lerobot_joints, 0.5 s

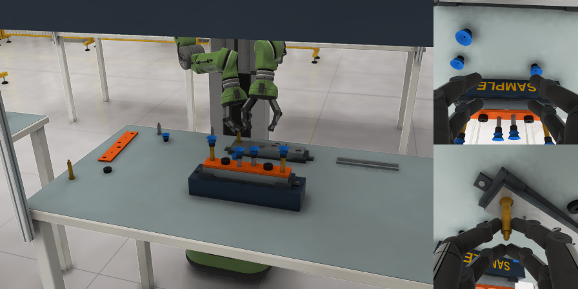R joints -47 -9 40 75 148 94 71, 446 164 90, 37 29 -88, -61 79 0, 8, tips 18 -11 147, 18 13 147, -18 6 145, -18 -6 145. L joints 10 -27 69 69 151 105 48, 544 262 151, 42 0 -91, -1 100 0, 58, tips 18 37 146, 18 -38 147, -18 -37 147, -18 38 147. Torso joints 817. Base. Camera 1881 585 726, -85 -30 -42, -32 95 -3
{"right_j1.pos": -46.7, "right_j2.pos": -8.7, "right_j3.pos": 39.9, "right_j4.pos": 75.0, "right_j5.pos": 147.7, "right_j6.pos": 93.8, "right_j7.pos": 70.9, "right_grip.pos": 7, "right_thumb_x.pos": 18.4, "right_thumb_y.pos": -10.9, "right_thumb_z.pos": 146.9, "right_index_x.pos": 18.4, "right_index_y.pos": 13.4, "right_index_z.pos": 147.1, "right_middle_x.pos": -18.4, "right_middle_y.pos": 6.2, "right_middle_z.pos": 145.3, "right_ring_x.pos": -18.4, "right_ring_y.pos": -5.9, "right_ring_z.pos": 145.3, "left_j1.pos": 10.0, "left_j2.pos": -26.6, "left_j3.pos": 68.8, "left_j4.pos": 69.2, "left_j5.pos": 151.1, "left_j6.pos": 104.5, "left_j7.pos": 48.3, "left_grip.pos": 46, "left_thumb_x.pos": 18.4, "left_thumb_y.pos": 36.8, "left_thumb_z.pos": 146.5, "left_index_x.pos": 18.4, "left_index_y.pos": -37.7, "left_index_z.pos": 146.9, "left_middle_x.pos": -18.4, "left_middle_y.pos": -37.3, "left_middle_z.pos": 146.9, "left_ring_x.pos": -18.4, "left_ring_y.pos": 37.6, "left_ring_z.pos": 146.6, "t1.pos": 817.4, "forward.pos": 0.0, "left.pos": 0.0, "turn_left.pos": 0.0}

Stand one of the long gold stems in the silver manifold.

{"right_j1.pos": -46.7, "right_j2.pos": -8.7, "right_j3.pos": 39.9, "right_j4.pos": 75.0, "right_j5.pos": 147.7, "right_j6.pos": 93.7, "right_j7.pos": 71.0, "right_grip.pos": 18, "right_thumb_x.pos": 18.4, "right_thumb_y.pos": -20.2, "right_thumb_z.pos": 146.6, "right_index_x.pos": 18.4, "right_index_y.pos": 22.9, "right_index_z.pos": 146.8, "right_middle_x.pos": -18.4, "right_middle_y.pos": 18.0, "right_middle_z.pos": 146.0, "right_ring_x.pos": -18.4, "right_ring_y.pos": -17.6, "right_ring_z.pos": 146.0, "left_j1.pos": 10.0, "left_j2.pos": -26.6, "left_j3.pos": 68.8, "left_j4.pos": 69.2, "left_j5.pos": 151.1, "left_j6.pos": 104.5, "left_j7.pos": 48.3, "left_grip.pos": 20, "left_thumb_x.pos": 18.4, "left_thumb_y.pos": 21.8, "left_thumb_z.pos": 145.5, "left_index_x.pos": 18.4, "left_index_y.pos": -20.5, "left_index_z.pos": 145.4, "left_middle_x.pos": -18.4, "left_middle_y.pos": -20.2, "left_middle_z.pos": 145.4, "left_ring_x.pos": -18.4, "left_ring_y.pos": 20.5, "left_ring_z.pos": 145.1, "t1.pos": 817.4, "forward.pos": -0.1, "left.pos": -0.1, "turn_left.pos": 0.0}
